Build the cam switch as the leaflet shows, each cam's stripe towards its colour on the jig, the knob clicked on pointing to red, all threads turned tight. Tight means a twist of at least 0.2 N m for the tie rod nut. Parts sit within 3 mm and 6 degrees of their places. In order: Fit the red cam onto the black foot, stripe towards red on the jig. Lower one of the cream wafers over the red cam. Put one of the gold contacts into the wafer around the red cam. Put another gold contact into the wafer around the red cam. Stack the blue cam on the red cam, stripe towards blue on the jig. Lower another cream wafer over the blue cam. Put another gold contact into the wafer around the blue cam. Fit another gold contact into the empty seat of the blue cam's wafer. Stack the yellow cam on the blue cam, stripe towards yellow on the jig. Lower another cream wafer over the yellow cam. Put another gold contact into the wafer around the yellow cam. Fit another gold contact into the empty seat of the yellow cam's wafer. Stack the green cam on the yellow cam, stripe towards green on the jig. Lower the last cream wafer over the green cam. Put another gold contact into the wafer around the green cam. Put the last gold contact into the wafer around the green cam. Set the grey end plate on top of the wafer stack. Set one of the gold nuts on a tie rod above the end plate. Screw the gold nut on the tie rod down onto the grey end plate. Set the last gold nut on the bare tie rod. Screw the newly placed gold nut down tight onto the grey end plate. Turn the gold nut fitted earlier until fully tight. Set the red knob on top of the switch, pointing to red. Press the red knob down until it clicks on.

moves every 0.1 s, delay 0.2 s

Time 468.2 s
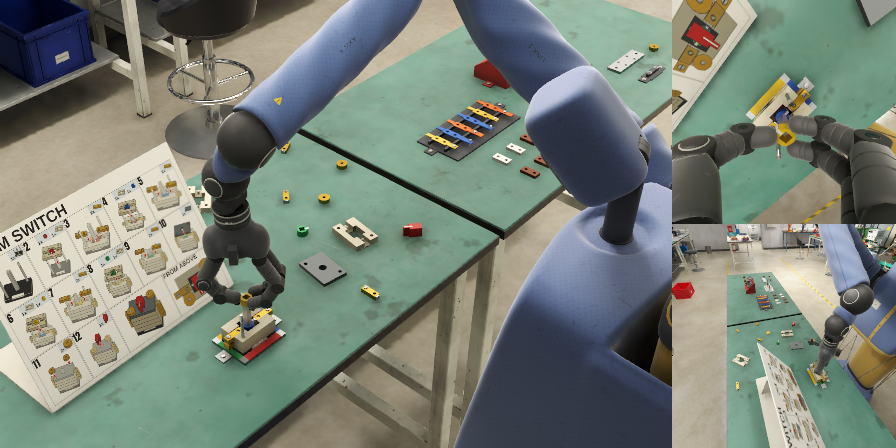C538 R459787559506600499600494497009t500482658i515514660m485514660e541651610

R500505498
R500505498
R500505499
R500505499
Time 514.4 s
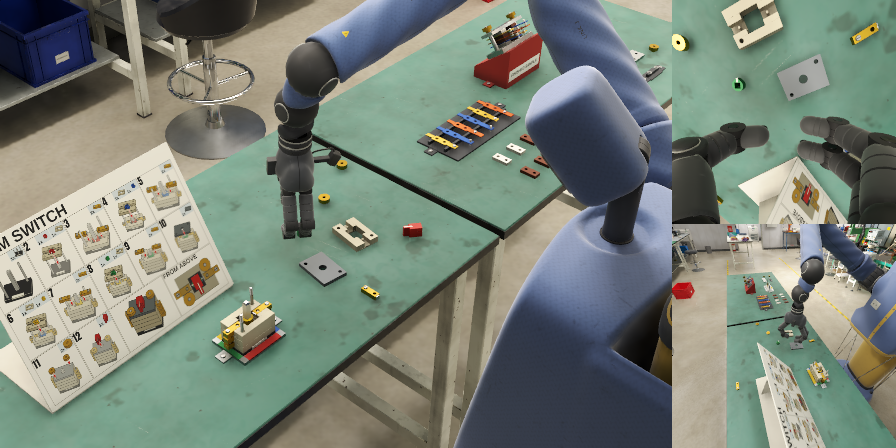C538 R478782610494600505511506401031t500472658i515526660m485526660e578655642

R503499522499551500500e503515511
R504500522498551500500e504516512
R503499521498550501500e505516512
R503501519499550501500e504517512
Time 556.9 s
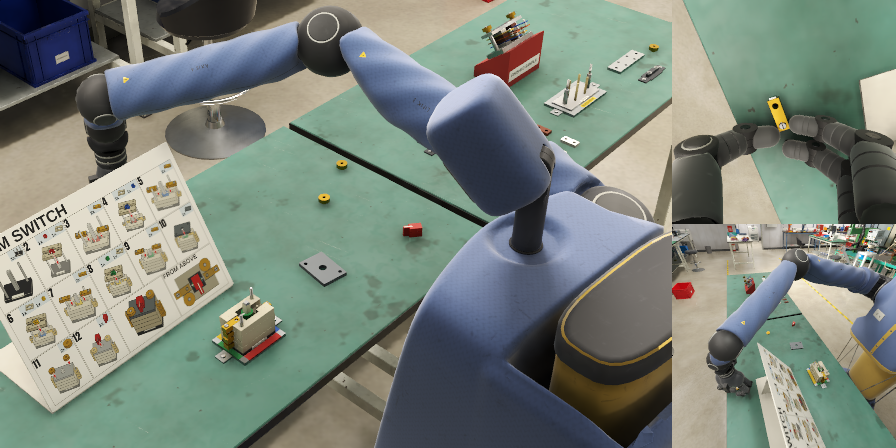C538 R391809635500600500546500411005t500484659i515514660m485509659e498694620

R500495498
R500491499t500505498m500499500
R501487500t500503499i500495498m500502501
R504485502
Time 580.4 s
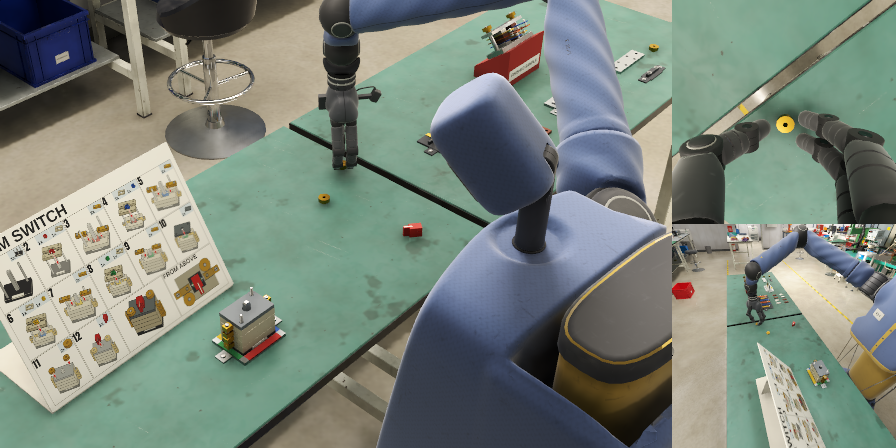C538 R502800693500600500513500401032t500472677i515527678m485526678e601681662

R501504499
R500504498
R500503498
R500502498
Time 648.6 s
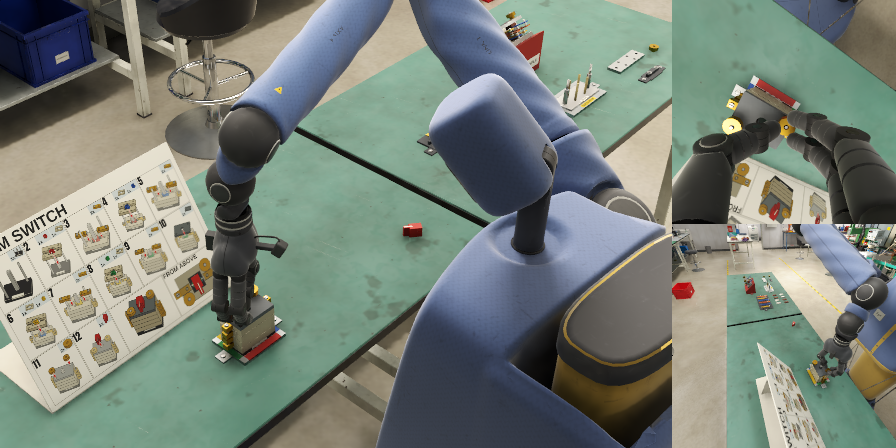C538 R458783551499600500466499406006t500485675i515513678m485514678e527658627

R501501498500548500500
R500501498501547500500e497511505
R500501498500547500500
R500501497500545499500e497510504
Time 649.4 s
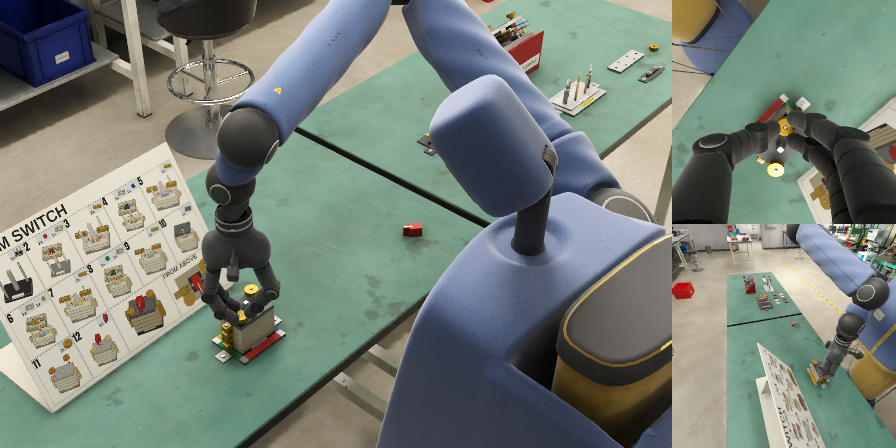C538 R458783550500600500400500507006t500484676i515512677m485514677e525666630

R501498499m500498499
R501496499500497500500t500501500i500499500m500499500
R501496499500482500500t500499500i500501500m500501500
R501498500500464499500t500497501i500501500m500503501e503494499
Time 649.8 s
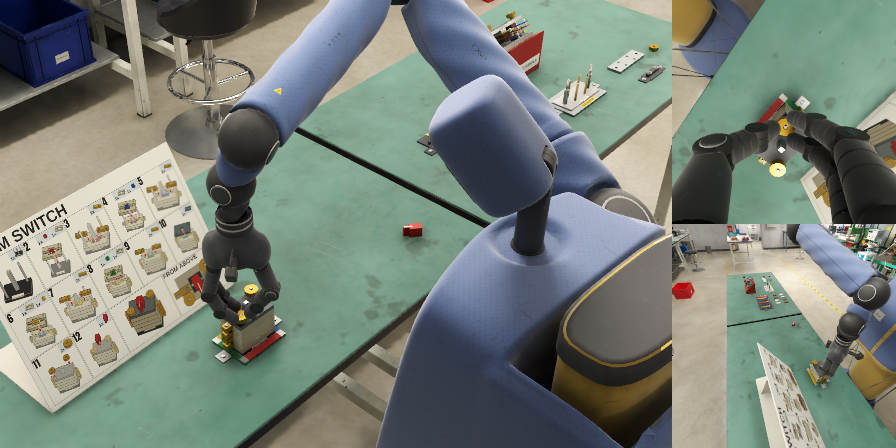C538 R458782550500600500400500509006t500485675i515512677m485513677e525665630

R500499500500455499500t500498500m500502500
R500499500500453500500e503491497
R500499500500453501500
R499499499500452501500i500501499m500501500e504491496
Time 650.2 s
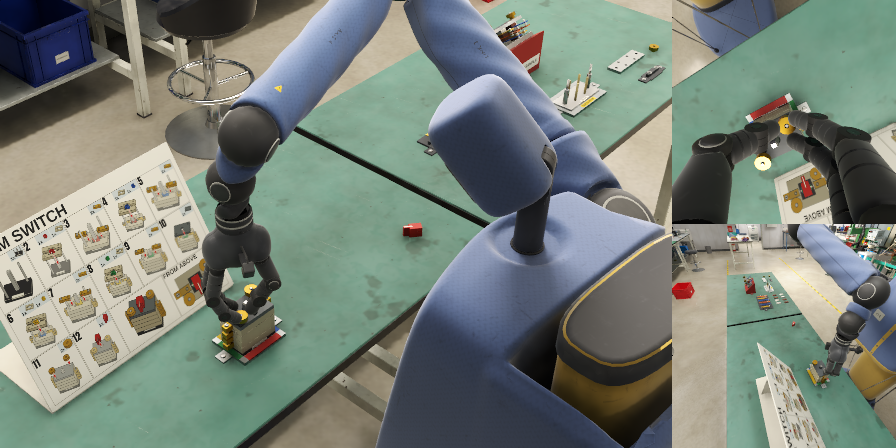C538 R458782551501600500406501465008t500483676i515514678m485515678e526663629

R499499499500451500500i500502500
R499498499500451500500t500499501m500502501e503490494
R499499499500450500500t500498501i500502501
R499499499501451500500
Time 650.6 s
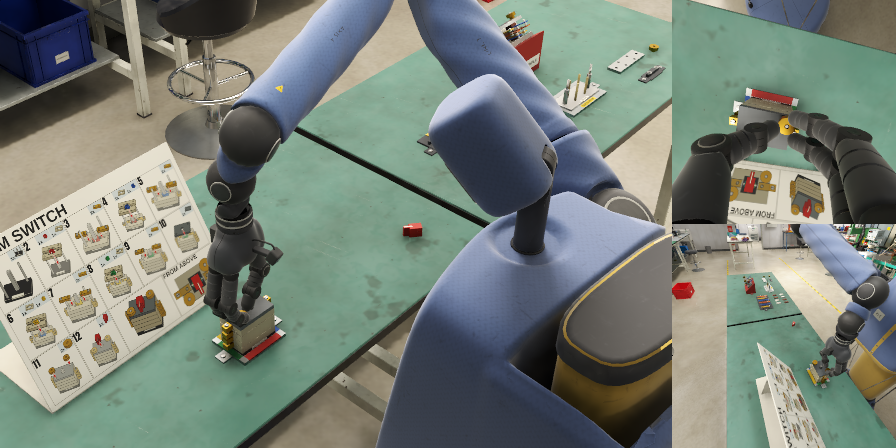C538 R458782551500600500452500412009t500483675i515515677m485515677e527658627

R499499498500451501500e502491494
R499499498500451501500i500501500
R499499499500451500500e502491493
R499499498500451500500
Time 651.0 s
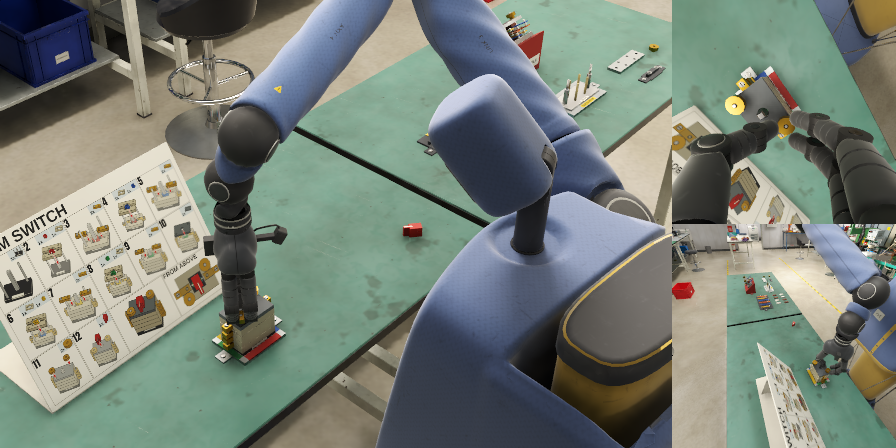C538 R458782551500600500524500403012t500482676i515516678m485517678e528654624

R499499498500451501500e503490493
R500499498500451501500
R500499497500451500500
R500499497501451500500e500491491
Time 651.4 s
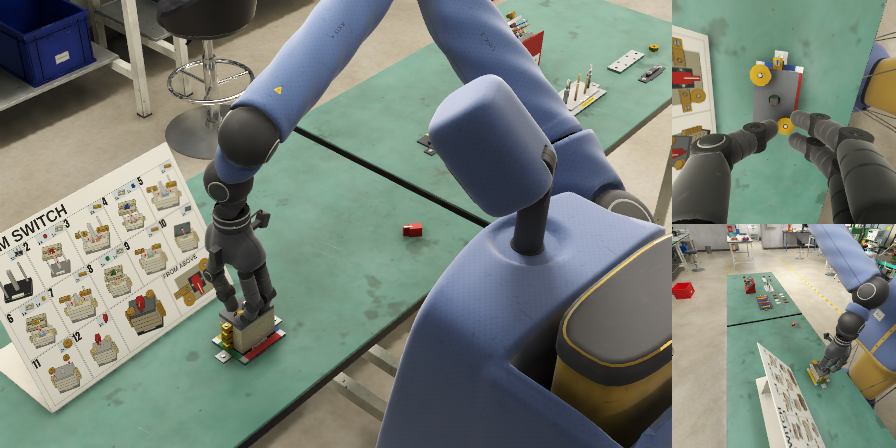C538 R457782551500600500583500445013t500482676i515517678m485517678e529649620

R499499497500451500500e502489490
R500499497500451500500
R501499498500451501500e503490493
R501499499500451501500
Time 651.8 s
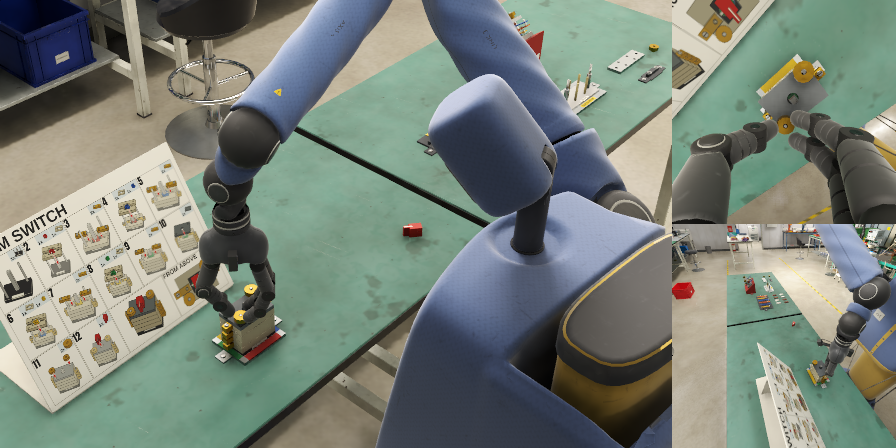C538 R457782550500600500599500515013t500482676i515517678m485517678e529644616

R501499498500451500500e503490492
R501500498500451500500
R500498497500451500500e503490491
R501498498500451500500
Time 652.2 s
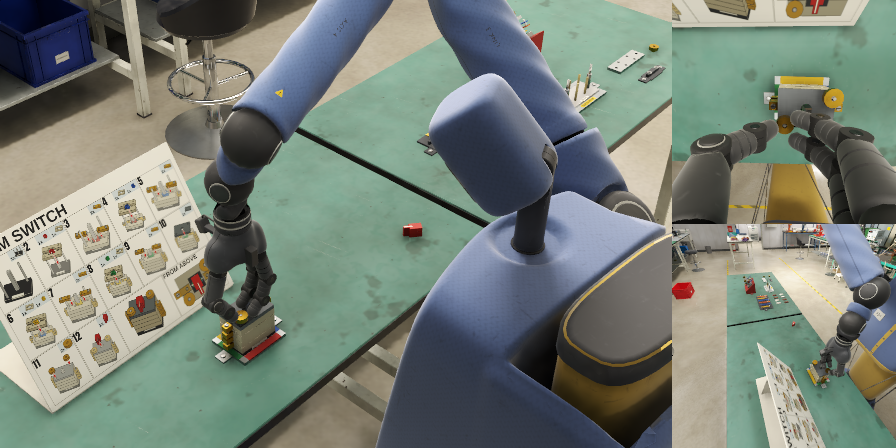C538 R458782550500600500563500577013t500482676i515517678m485517678e530640612

R501499499500451500500e503490490
R501499499500451501500
R501499499500451501500e503490490
R501499499500451500500
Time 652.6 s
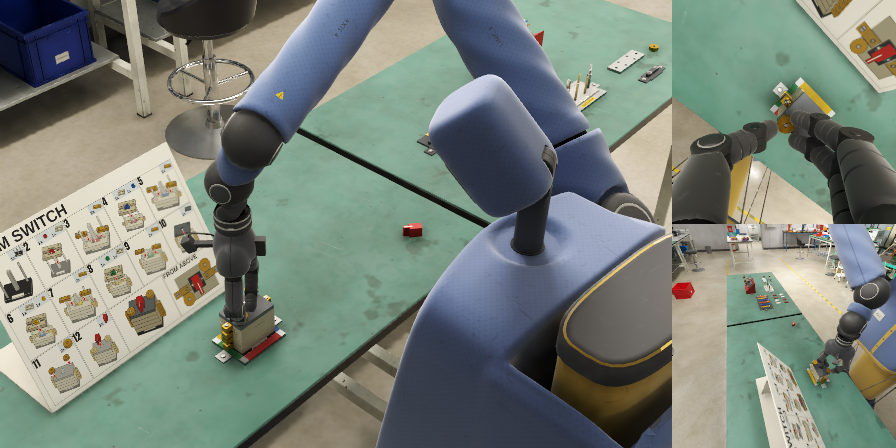C538 R458782550500600500496500600013t500482676i515517678m485517678e531635607

R501499500500453500500
R501499499500461500500e501493491
R500499499500479500500
R500499499500494500500
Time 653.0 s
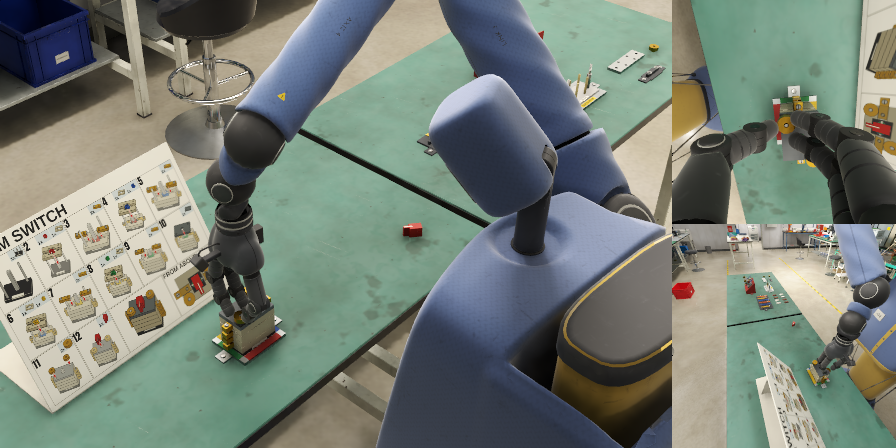C538 R458782550500600500431500572013t500482676i515517678m485517678e533631602

hold
hold
R499502498i500499500m500499500
R499505498501503500500t500503499i500497499m500497499
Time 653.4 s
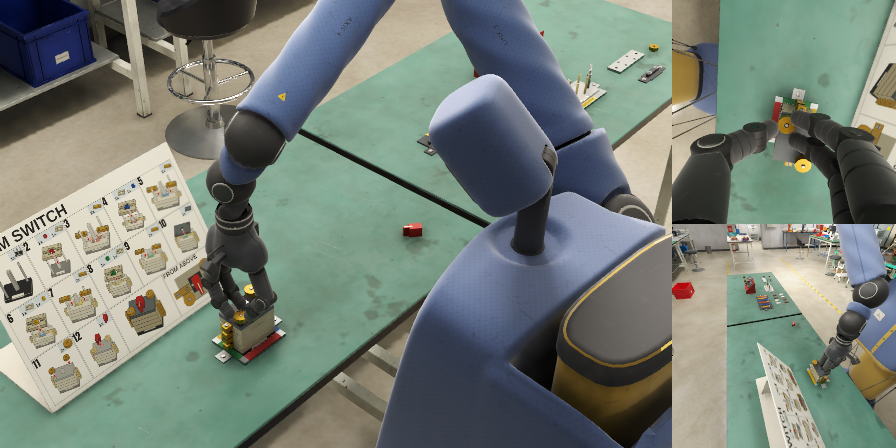C538 R458782550500600500418500557013t500482676i515517678m485517678e533629601

R499504498501519500500t500502500i500498500m500498500
R499500498500536500500t500502499i500498499m500498499
R500500498500546500500t500504499i500498499m500496499e497511512
R499500498500549500500
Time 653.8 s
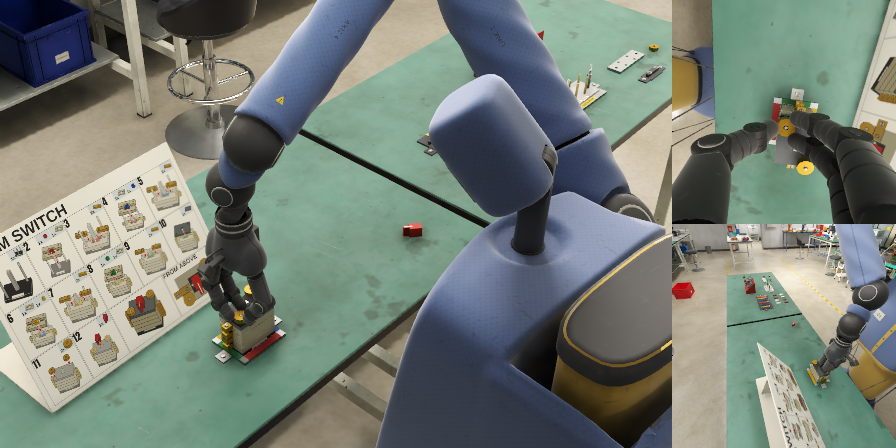C538 R458783550500600500425500567011t500482676i515516678m485516678e531631601

R499500498500549499500i500498500
R499500499500549499500e496512512
R499500499501549500500
R499500499501550500500
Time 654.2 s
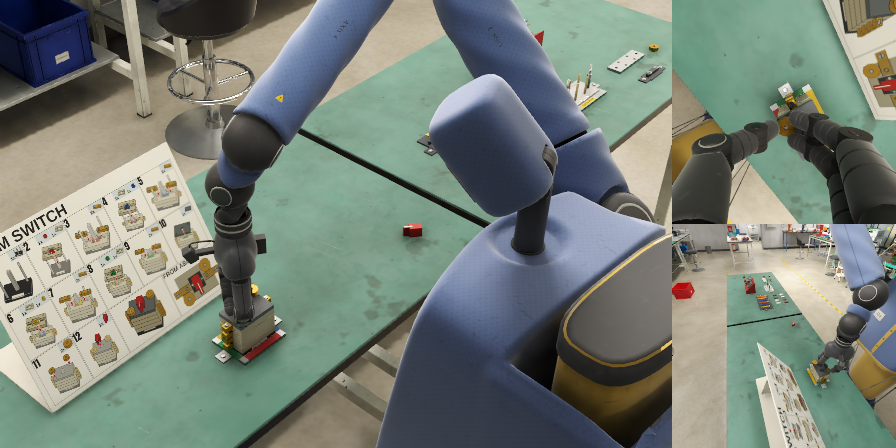C538 R458783550500600500486500599010t500483676i515515677m485515678e531636607

R499501499500550500500e497514513
R499501500500549500500
R499500500500550500500
R499501499500550499500e497513511
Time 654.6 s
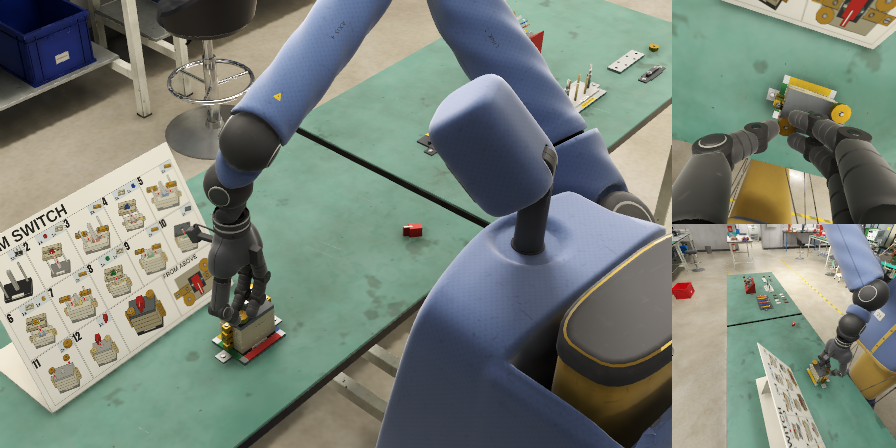C538 R457783550500600500556500583009t500483676i515515678m485515678e530640612

R500501500500549499500
R500500500501549500500
R500500500501549500500e497513510
R500501500500549499500
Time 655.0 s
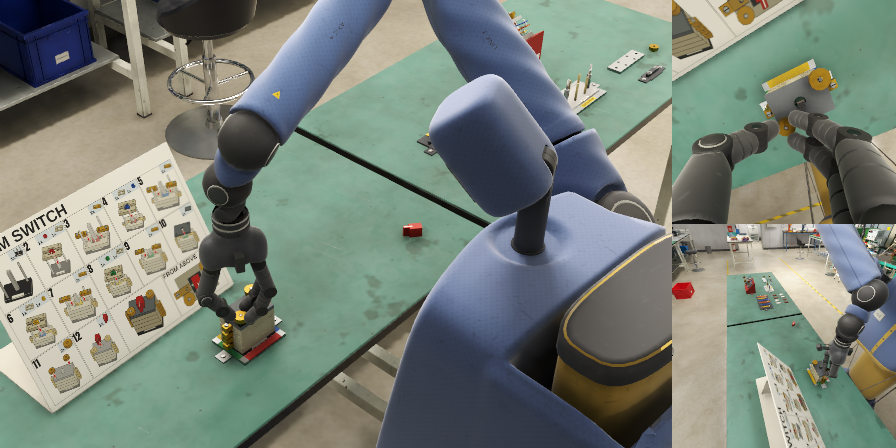C538 R457783550500600499597500523009t500483676i515515678m485515678e529645616

R500501500500550499500e498512510
R501501500500550500500
R501501499501549500500
R501501500500549500500e498512509
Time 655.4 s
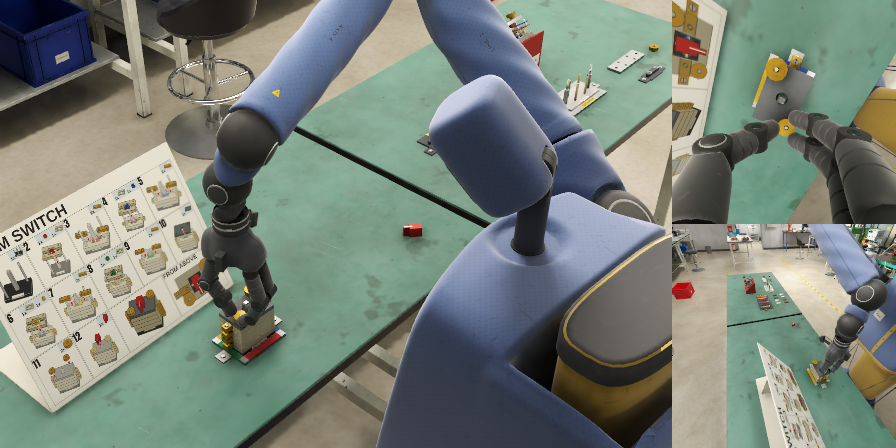C538 R457783551500600499588499452009t500483676i515515678m485515678e528650620

R501501499500549499500
R501501499500549499500
R501501499500549500500e498512508
R502501499500550500500
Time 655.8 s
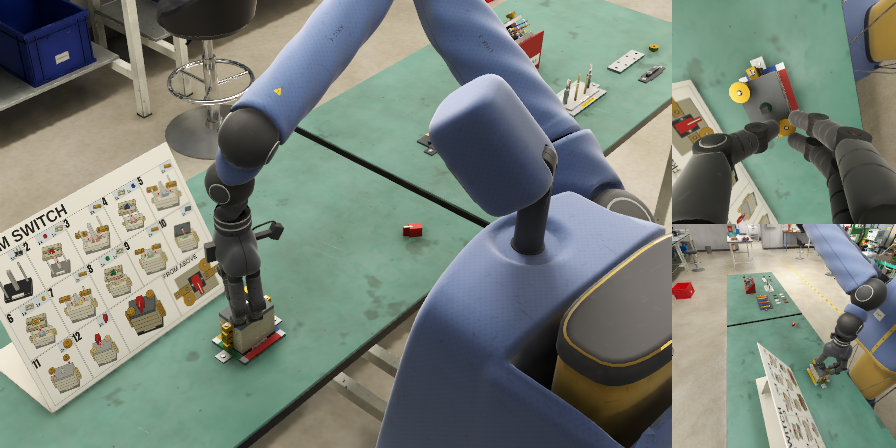C538 R457783551500600499533500406009t500483676i515515678m485515678e527655624

R502501498500549499500
R501501498500548499500e497512506
R501501498501548500500
R501501498501547500500
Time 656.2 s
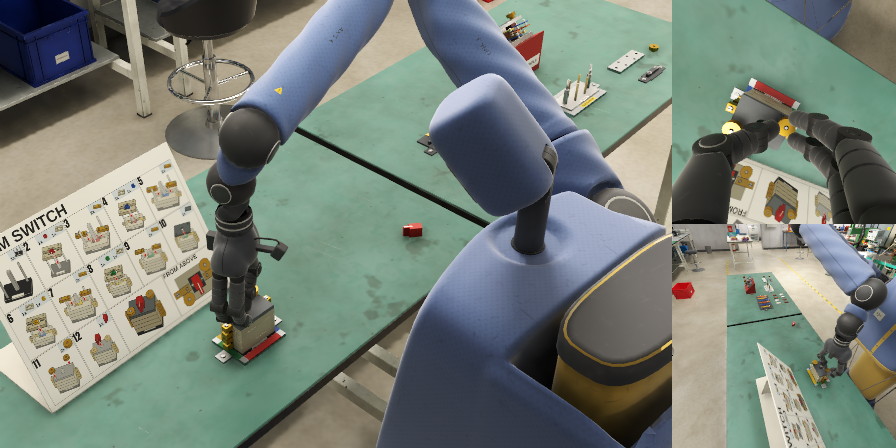C538 R458783551500600499461499408009t500483676i515515678m485515678e527660627

R501501498500547500500e497511505
R500501498500547499500
R500501497500547499500
R500501498500540500500e498509504
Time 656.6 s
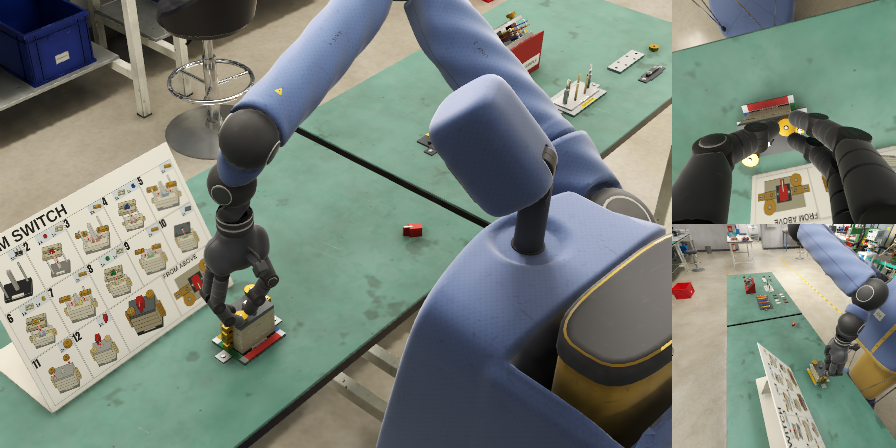C538 R458783551499600500410499455009t500483676i515515678m485515678e526663629

R500501498500523500500
hold
hold
R500497499i500499500
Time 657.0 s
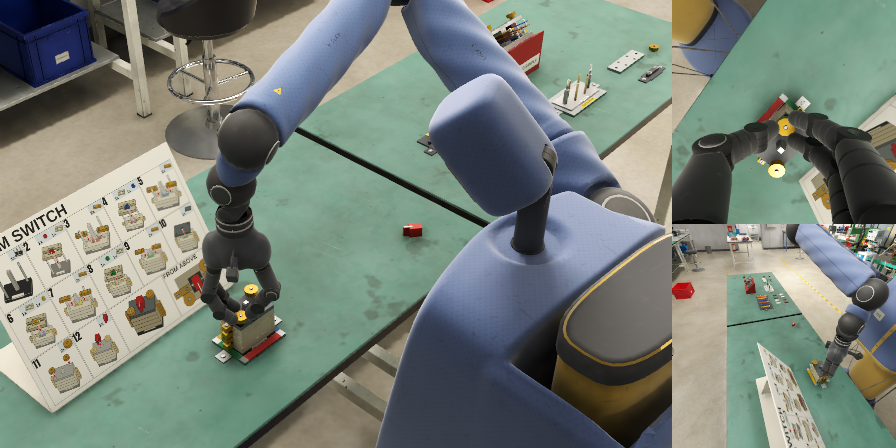C538 R458783550500600500400500509009t500483676i515514678m485515678e525666630

R501493499500497500500t500502500m500499500
R501494499501481500500t500499500i500501500m500501500
R501497499501464500500i500503500m500504500
R500499499500456500500e504492498
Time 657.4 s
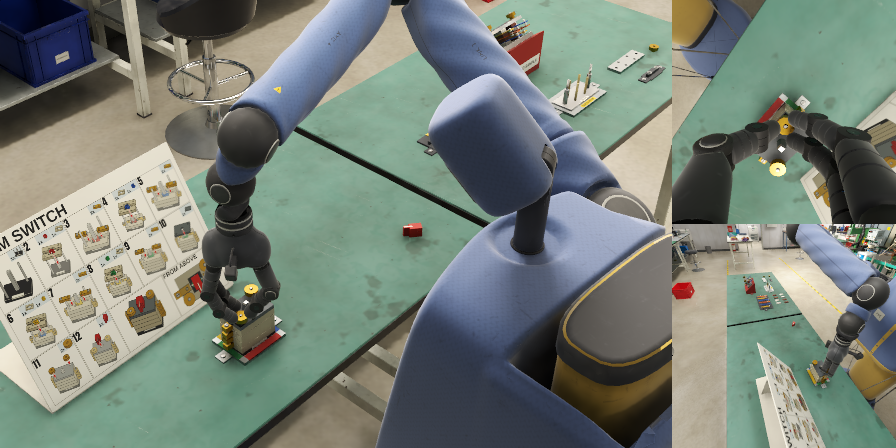C538 R458782550500600500400500508006t500485676i515514678m485513677e525665630

R500499500500453500500m500502500
R500499500500452501500t500499500e505491497
R499499499500452501500
R499499500500453500500
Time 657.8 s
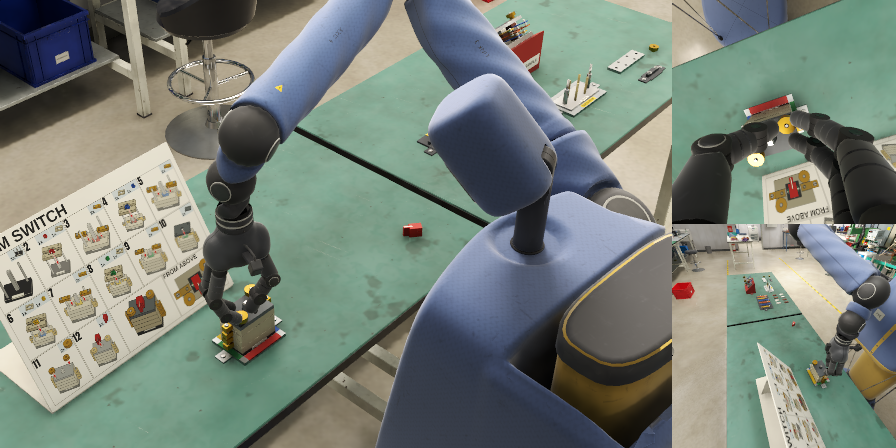C538 R458782551500600500413500450012t500482676i515516678m485517678e526662628

R499499499500453500500e503492496
R499499499500453500500
R499499499500452500500
R499499498500452500500e502491494
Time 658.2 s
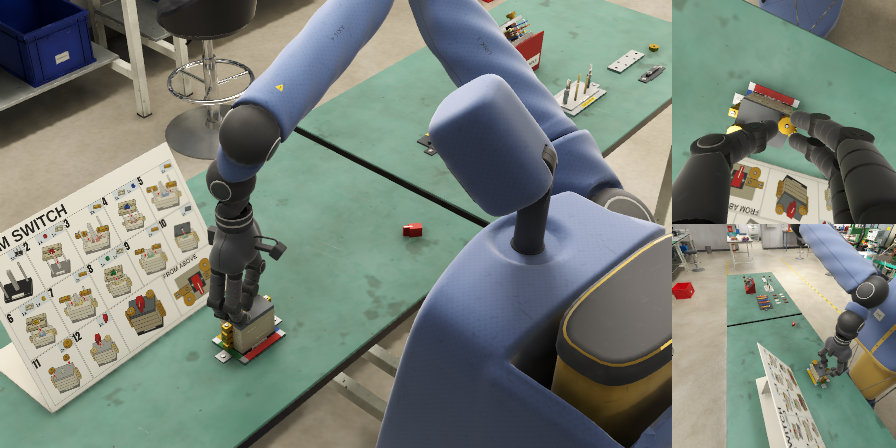C538 R458782551500600500467499406012t500482676i515517678m485517678e528658627

R499499498500451501500
R499499498500451501500e502489493
R499499498500451501500
R499498498500451501500
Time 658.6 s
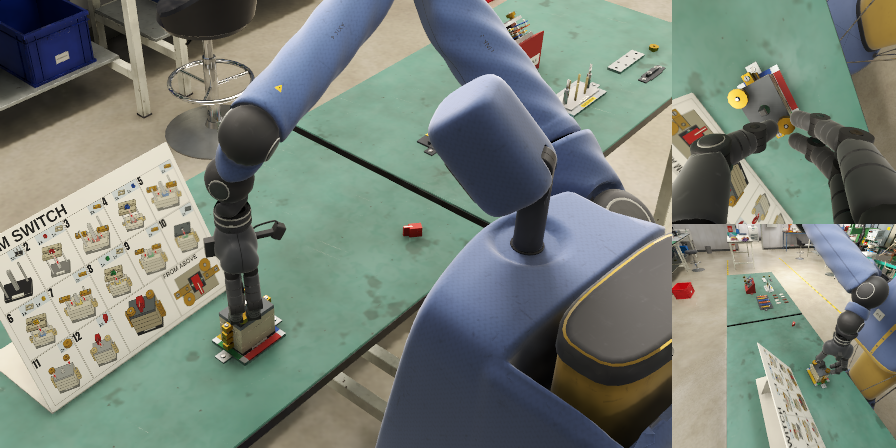C538 R458782551500600499538499407012t500482676i515517678m485517678e529654624

R499499498501450500500e501491492
R499499498501451500500
R500499497500451500500e502489491
R500499498500451500500
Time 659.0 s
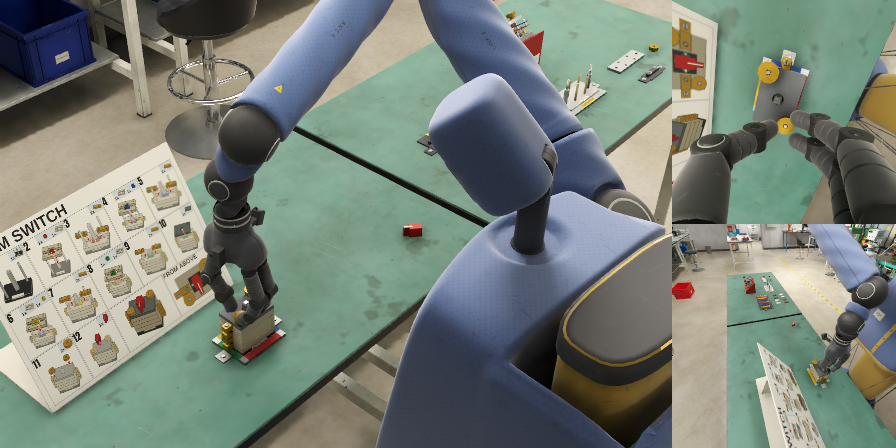C538 R457782551500600500590500457012t500482676i515517678m485517678e529649620

R500499497500451501500e502490491
R500499498500451501500
R501499498500451500500e502490491
R501499498500451500500
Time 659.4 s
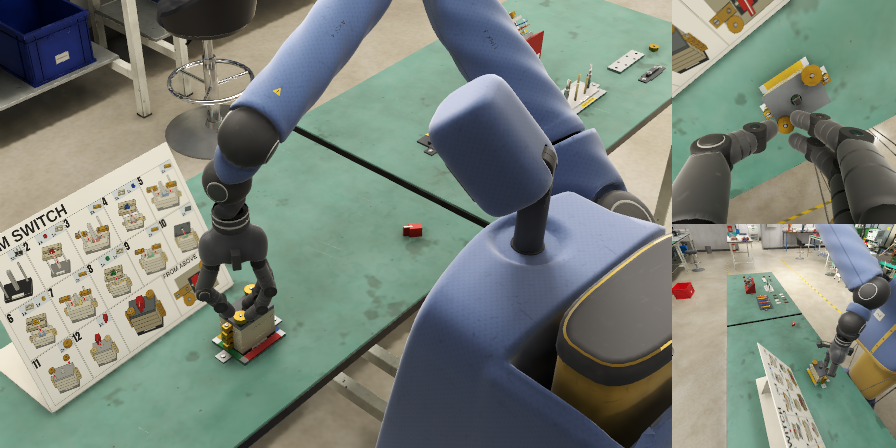C538 R457782550500600500596500529012t500482676i515517678m485517678e530644615

R501499497500451500500e502489490
R501499497500451500500
R501499498500451500500
R502499499500451500500e503490491
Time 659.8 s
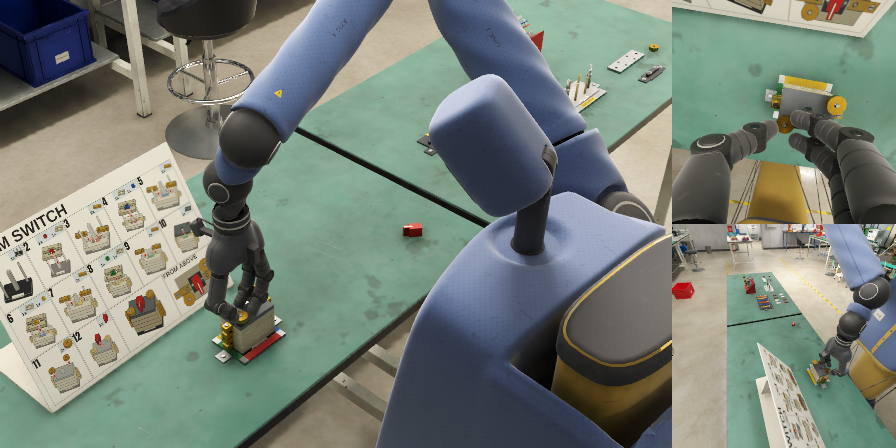C538 R457782550501600500552500586012t500482676i515517678m485517678e530639611

R501499499500451500500
R501498499500451501500e504489489
R501499499500451500500
R501499499500453500500e503491489
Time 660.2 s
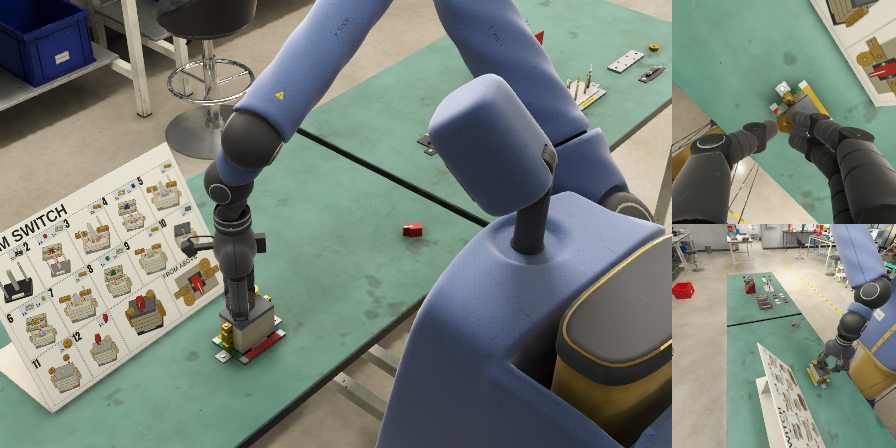C538 R458781550501600500480500598012t500482676i515517678m485517678e531634606

R500500499500459500500
R500499500500475500500
hold
hold
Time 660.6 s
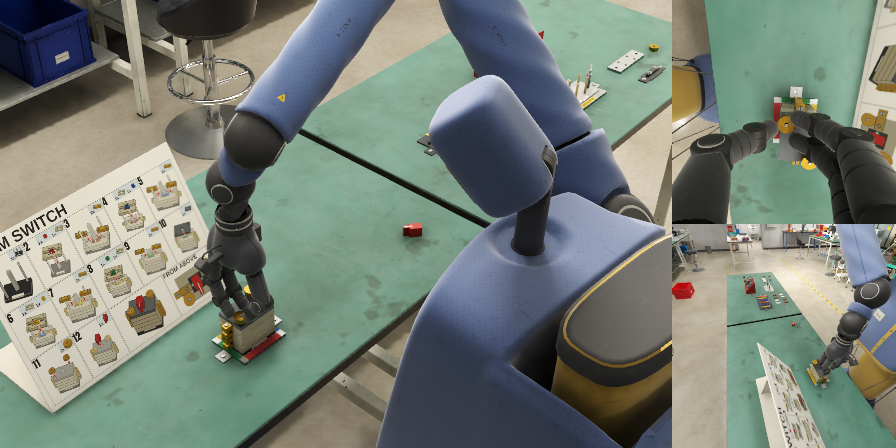C538 R458782550500600501423500564012t500482676i515517678m485517678e532630601

hold
R500503498i500501500m500501500
R499507497500503501500t500502500i500498500m500499500
R499505498500519501500m500498500
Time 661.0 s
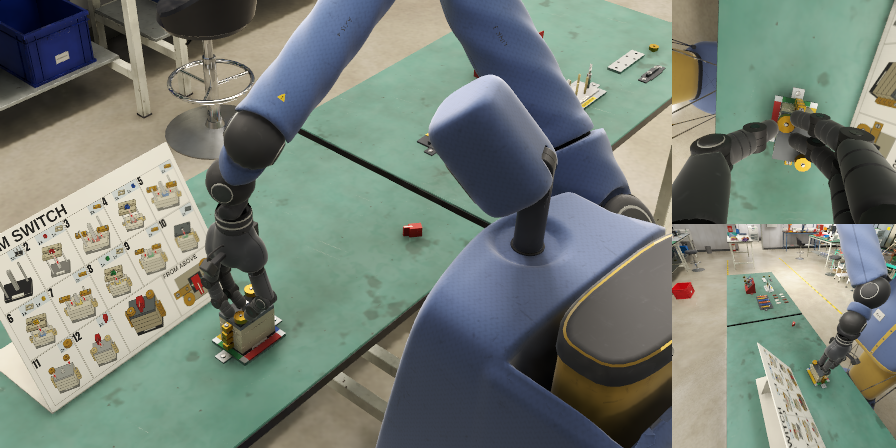C538 R458782550500600500418500558012t500482676i515517678m485517678e533630600

R499501498500536500500m500499500e497509511
R499500498500545500500t500504498i500498499m500497499
R499500498500548500500e496511512
R499500498500550500500t500505498i500498499m500496499
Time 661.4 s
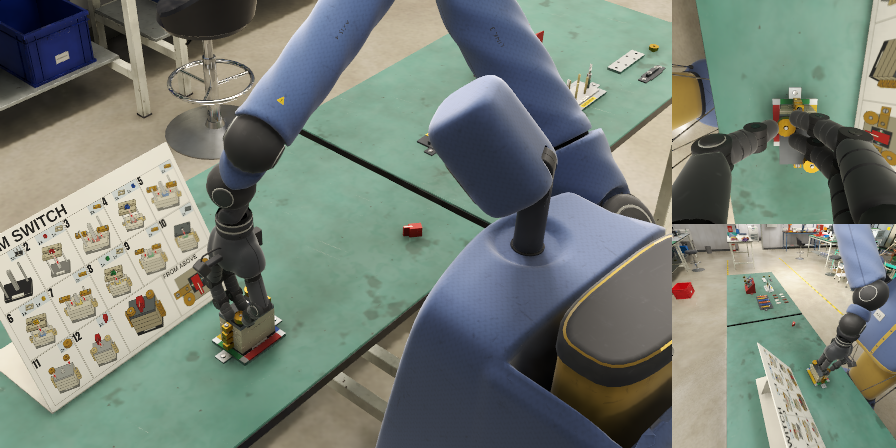C538 R458783550500600500437500578012t500482676i515516678m485517678e531632603

R499500498500550499500t500504499e496512512
R499500499500550499500
R499500499500549500500
R499500499500549500500e497512512
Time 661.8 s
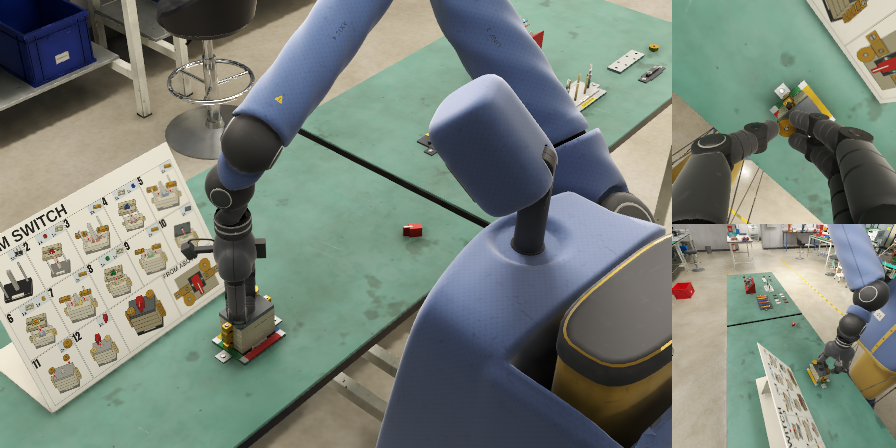C538 R458784549500600500505500600010t500483676i515515677m485517678e530637608

R500500499500549500500
R500500499501549500500
R500500499500549499500e497513510
R500500500500549499500
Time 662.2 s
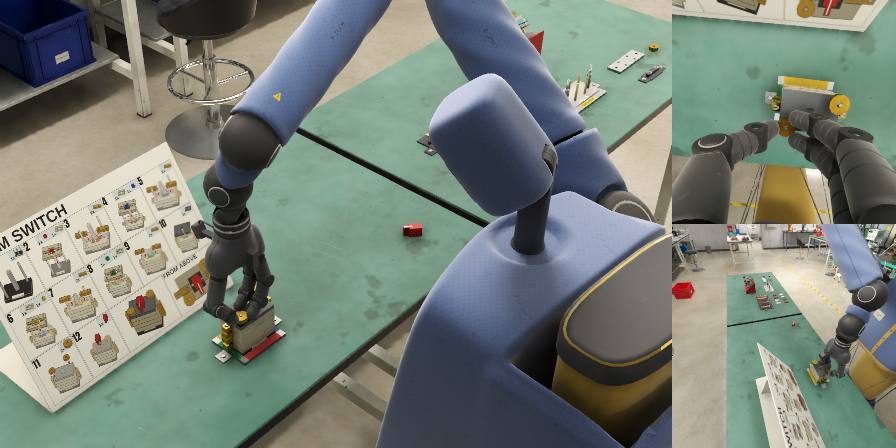C538 R457783550500600500571500571010t500483676i515515677m485516678e529642613

R500500499500549500500
R500500499500549500500e497513510
R500500500500549499500
R501500499500550499500e497512509
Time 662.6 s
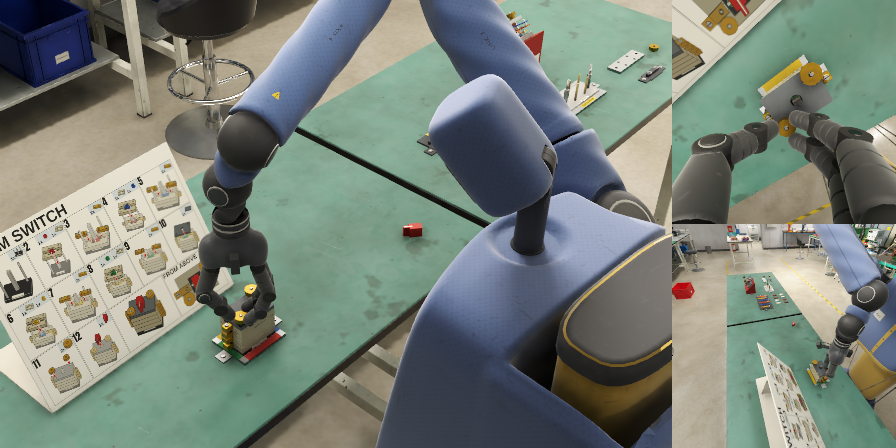C538 R457784550500600500600500505010t500483676i515515677m485516678e528647618

R501500499501550500500
R501500499501549500500
R501500499500548500500e498513509
R501501499500549499500
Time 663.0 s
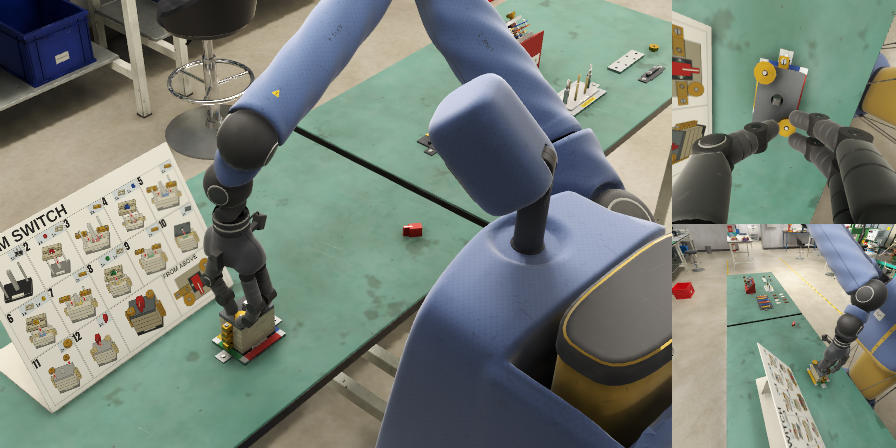C538 R457784551500600500577500436010t500483676i515515677m485516678e527651621

R501500499500550499500e499512508
R501500498500549500500
R501500498500549500500e499512508
R501500498500549500500
